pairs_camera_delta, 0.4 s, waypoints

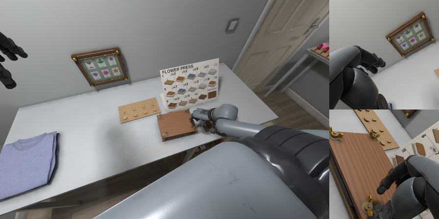R 183 80 725, 1 57 82, -73 -56 39, 8, tips 17 29 123, 25 64 125, 6 44 75, -13 40 67. L -353 -99 288, 0 57 82, 47 72 -50, 96, tips 17 13 122, 29 -106 123, 6 -107 125, -18 -107 121. Base. Head -28 55. Camera 757, 0 -57 -82

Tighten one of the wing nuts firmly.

R: position x=-3 y=+2 z=+1 rotation rx=-0.5 ry=-14.0 rz=-19.7 grip=-1 thumb thumb_x=-1 thumb_y=+0 thumb_z=+1 index index_x=+0 index_y=+0 index_z=+0 middle middle_x=+0 middle_y=+0 middle_z=+0 ring ring_x=+0 ring_y=+0 ring_z=+0 | L: position x=+0 y=+0 z=+0 | base forward=+0 left=+0 turn_left=+0.0 | head pan=-0.1 tilt=+0.0
